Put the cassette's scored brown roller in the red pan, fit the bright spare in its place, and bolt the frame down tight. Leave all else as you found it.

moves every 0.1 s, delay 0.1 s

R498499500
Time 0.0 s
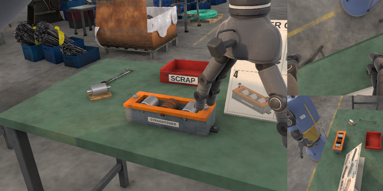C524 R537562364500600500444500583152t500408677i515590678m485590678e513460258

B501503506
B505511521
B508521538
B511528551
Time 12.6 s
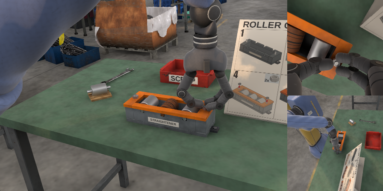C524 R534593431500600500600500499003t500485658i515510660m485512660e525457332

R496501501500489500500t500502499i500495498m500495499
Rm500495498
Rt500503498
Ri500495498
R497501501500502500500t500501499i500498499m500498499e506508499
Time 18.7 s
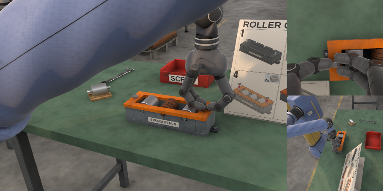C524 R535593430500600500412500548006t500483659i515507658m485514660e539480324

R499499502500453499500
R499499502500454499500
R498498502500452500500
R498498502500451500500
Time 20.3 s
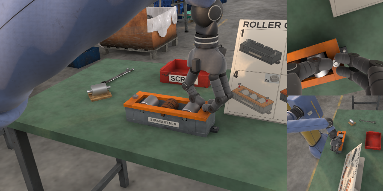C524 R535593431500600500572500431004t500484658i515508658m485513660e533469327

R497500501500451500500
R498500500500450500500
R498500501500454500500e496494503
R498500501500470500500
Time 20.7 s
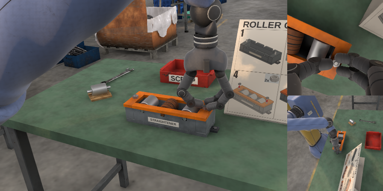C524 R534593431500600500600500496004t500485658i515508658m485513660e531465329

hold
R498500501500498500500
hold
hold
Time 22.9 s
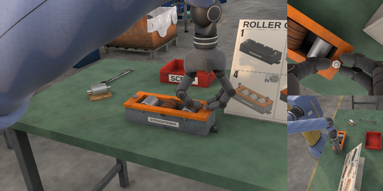C524 R534593431500600500600500498017t500479658i515519660m485519660e535472327

R499499500499545500500
R499499500499549500500e505509500
R500498500500550500500
R499498500500550500500
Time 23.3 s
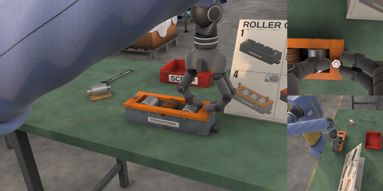C524 R535593431500600500581500442017t500479658i515519660m485519660e537476326

R499499499500550500500e505510498
R500499499499550500500
R499498500499548500500e500500501
R499499500500548500500e499499500
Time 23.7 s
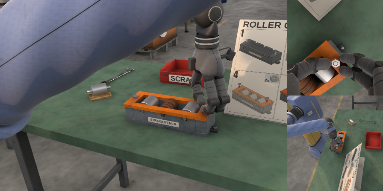C524 R535593431500600500521500402017t500479658i515519660m485519660e539480325

R498499499500547499500
R499498499500548500500
R499498499500549500500e504508498
R499499499499550500500
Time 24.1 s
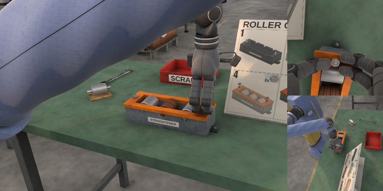C524 R535593431500600500453500412017t500479658i515519660m485519660e539481325

R498499499499548500500
R498499499500548500500e504509498
R498499499500548500500
R497498499500549500500e503507498
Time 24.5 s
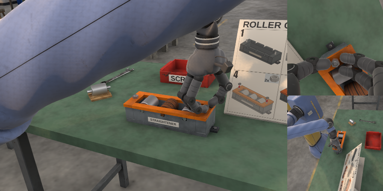C524 R535593430500600500407500464017t500479658i515519660m485519660e540483324

R498499500500549500500
R498498500500548500500e503507499
R498499500500548500500
R498498500500548500500e503506500
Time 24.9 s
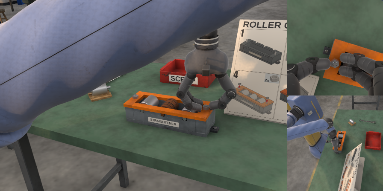C524 R535593430500600500406500534017t500479658i515519660m485519660e542486324

R498499500500548500500
R498498501500548500500
R497499500500548500500e502506500
R498499500500548500500
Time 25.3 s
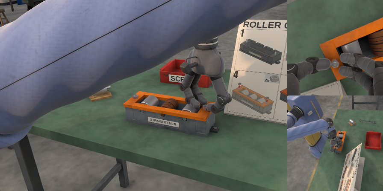C524 R534593431500600500450500587017t500479658i515519660m485519660e543488324

R498498500500548501500
R498498501500548501500e503507500
R498499501500548500500
R498499501499546500500e502505501
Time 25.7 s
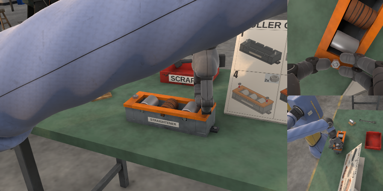C524 R534593431500600500519500598017t500479658i515519660m485519660e544490324

R499499500500540500500e499499500
R499498500500523500500
R498497500500508500500
R498499500500501500500
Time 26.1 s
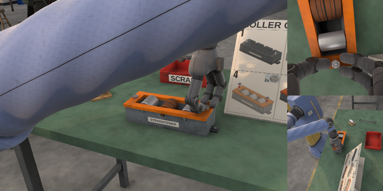C524 R534593431500600500567500574017t500479658i515519660m485519660e543489324

hold
hold
R499499500500498500500t500505500i500495500m500495500e498496500
R499499500500497500500e497492500
R498498501500496500500t500505500i500495500m500495500e496490500
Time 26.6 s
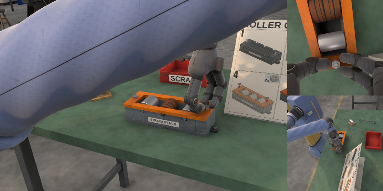C524 R534593431500600500567500574015t500481658i515518660m485518660e543489324

R498497500500494499500t500499500i500495500m500500501e496491501
R498498500500487499500i500495500
R499498500500479500500i500495500
R499499500500467500500i500498500m500499499e499498498
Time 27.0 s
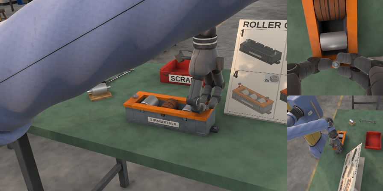C524 R534593431500600500559500581009t500482659i515511660m485516661e541485325

R499498499500457500500t500502499i500500499m500497498
R498498499500452500500t500504498i500499499m500496498e498495499
R499499499500451500500t500505498i500498498m500495498
R499499500500451500500e498495499
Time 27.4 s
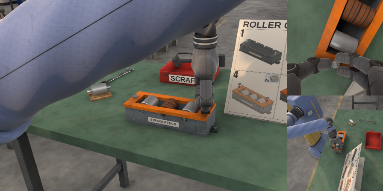C524 R534593431500600500505500600007t500483658i515509659m485515660e540483325

R499499500500451500500t500505498
R499499500500451500500e497494500
R499499501500452500500
R499499501500453500500
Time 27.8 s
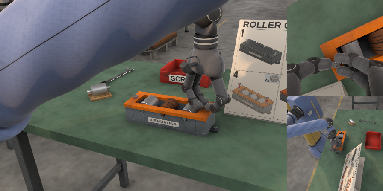C524 R534593430500600500438500579006t500483658i515507658m485514660e539480324

R499499501501452500500
R499499501501452499500
R499499502500451499500
R498499502500451499500
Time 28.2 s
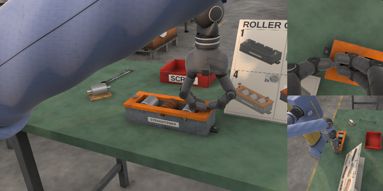C524 R535593430500600500402500521006t500483658i515507658m485514660e538479324

R498499502500451500500e497494503
R498499501500451500500
R498499501500451500500
R498499501500451500500e497495502
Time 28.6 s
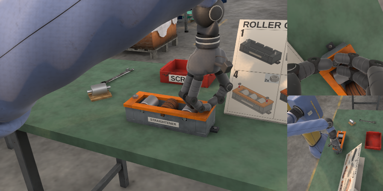C524 R535593430500600500413500451005t500483658i515507658m485514660e537476325

R497499501500451499500
R497499501500452499500e496492503
R498500500500451500500i500499500
R498500500500451500500e497494502
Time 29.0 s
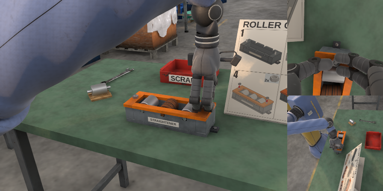C524 R535593431500600500466500406004t500484657i515508658m485513660e535473327

R498500500501451500500t500503499
R498500500501452500500e496493502
R498500500500452500500
R498500500500451499500
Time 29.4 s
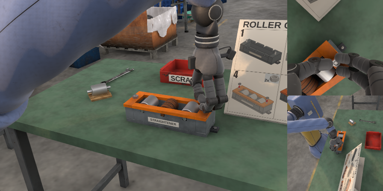C524 R535593431500600500536501407004t500484657i515508658m485513659e533469327

R498500501500450499500e496494503
R498499500500451500500
R498499500500452500500e495492503
R498499501500450500500t500503500i500497499m500497499
